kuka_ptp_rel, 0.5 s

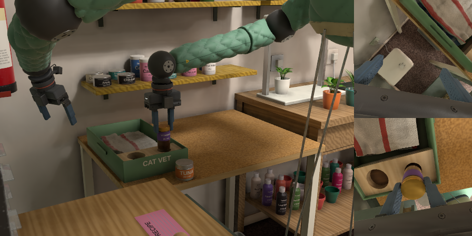R joints 55 9 -92 88 -125 81 -85, 623 191 140, 0 0 -100, -23 -97 0, 42. L joints 51 52 -70 74 87 -61 -57, 847 445 177, 11 -32 -94, -95 -32 0, 110. Torso joints 930. Base. Camera -326 964 551, 72 -63 -30, -66 -75 -1

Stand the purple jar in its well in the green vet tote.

R: PTP_REL {A1 -0.48, A2 -0.08, A3 -0.44, A4 -1.10, A5 -0.35, A6 -1.03, A7 -0.51}
R: GRIP(37.9)
L: GRIP(110.0)
